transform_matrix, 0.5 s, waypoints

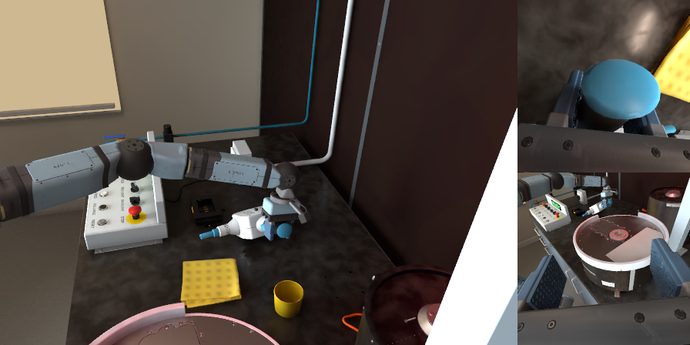R 608 -127 457, -13 99 -7, 99 14 9, 94. L 477 901 105, 3 -24 -97, -61 -77 17, 44. Camera 851 80 866, -40 75 -53, 87 49 3
right matrix: -0.103 0.986 -0.134 0.608 0.056 0.141 0.988 -0.127 0.993 0.094 -0.070 0.457; gripper: 0.094
left matrix: 0.792 -0.609 0.033 0.477 -0.585 -0.774 -0.241 0.901 0.172 0.171 -0.970 0.105; gripper: 0.044

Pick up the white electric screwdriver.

right matrix: -0.104 0.986 -0.134 0.607 0.056 0.140 0.989 -0.127 0.993 0.095 -0.070 0.457
left matrix: 0.699 -0.667 0.260 0.432 -0.556 -0.734 -0.389 0.929 0.450 0.128 -0.884 0.157; gripper: 0.035
